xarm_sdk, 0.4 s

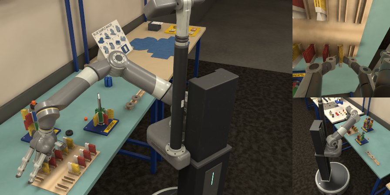R 263 656 70, 11 21 -97, -56 82 11, 3, tips 0 -16 175, 30 117 163, 0 11 177, -30 117 164. Base. Camera -800 831 986, 70 -49 -51, -58 -82 -1
arm.set_servo_cartesian([263.4, 656.2, 69.6, 173.4, 12.2, -146.8])
arm.set_gripper_position(19)
arm.move_thumb(0.0, -15.6, 175.2)
arm.move_index(30.3, 117.2, 163.2)
arm.move_middle(0.0, 11.1, 177.4)
arm.move_ring(-30.3, 116.5, 163.9)
base.move(0.0, 0.0, 0.0)

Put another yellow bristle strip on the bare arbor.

arm.set_servo_cartesian([267.9, 651.8, 112.0, 173.4, 12.2, -154.0])
arm.set_gripper_position(0)
arm.move_thumb(0.0, 4.0, 166.6)
arm.move_index(30.3, 104.1, 171.9)
arm.move_middle(0.0, -18.2, 161.0)
arm.move_ring(-30.3, 103.8, 172.4)
